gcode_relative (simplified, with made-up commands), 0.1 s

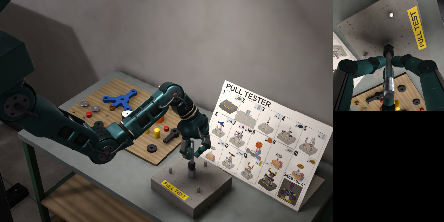R 526 -267 167, -1 0 -100, -36 93 1, 10, tips 0 -14 151, 13 7 151, -10 6 151. Base. Camera -563 -813 1271, 68 40 -61, 50 -87 -1

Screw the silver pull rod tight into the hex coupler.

G91 G1 X0.0 Y0.0 Z0.0 A-0.2 B0.0 C4.7 S0.0
M100 (thumb) 0.0 6.0 -4.0
M100 (index) -7.1 -4.1 -6.4
M100 (middle) 7.1 -4.0 -6.3
